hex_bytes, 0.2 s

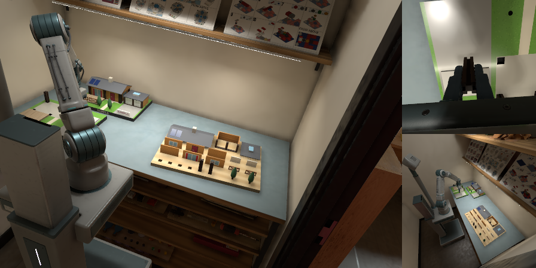R -519 738 1187, -4 100 -2, -96 -4 27, 16. Base. Camera 854, 8 55 83, 99 -15 0

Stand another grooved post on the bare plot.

7CCA5982B7F97FF80FFFF800800800
